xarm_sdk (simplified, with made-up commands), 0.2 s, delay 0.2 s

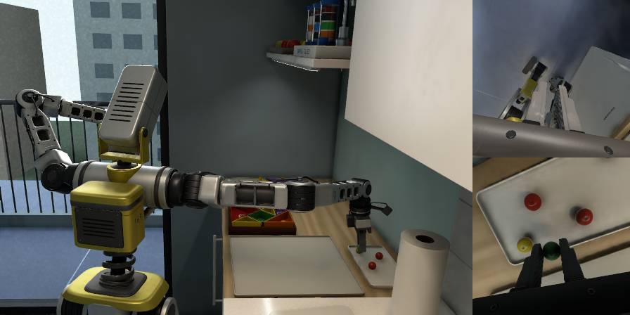R 258 -738 57, 1 -14 -99, -100 -7 0, 24. L 321 159 220, 0 0 -100, 42 -91 0, 14. Base. Camera -997 -528 697, 95 17 -27, 19 -98 2
right.set_servo_cartesian([258.4, -737.8, 56.6, -180.0, -8.1, -85.8])
right.set_gripper_position(182)
left.set_servo_cartesian([320.8, 159.4, 220.0, -179.7, -0.1, 24.6])
left.set_gripper_position(108)
base.move(0.0, 0.0, 0.0)

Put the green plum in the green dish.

right.set_servo_cartesian([289.1, -676.9, 98.3, -180.3, -7.8, -85.2])
right.set_gripper_position(167)
